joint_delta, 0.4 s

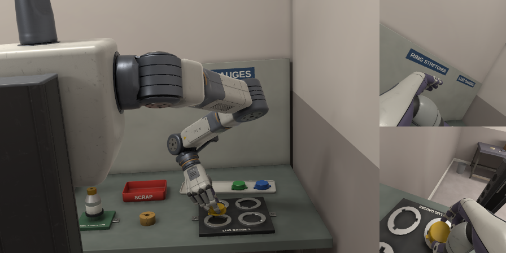R joints 68 40 -106 82 -92 101 55, 409 -338 60, 0 -44 -90, -100 1 0, 25, tips 15 19 124, 15 75 125, 6 44 68, -10 41 60, -21 40 55. L joints 24 18 -12 94 90 -44 10, 617 67 346, 5 -98 -20, -94 3 -34, 96, tips 15 12 123, 21 -106 124, 4 -106 125, -13 -107 122, -28 -104 102. Torso joints 808. Base. Camera -833 -310 654, 96 3 -26, 1 -100 -6

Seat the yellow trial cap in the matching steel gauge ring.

R471510526459553477557485t500505499i500495499m500500500r500500500l500500499 B500500500
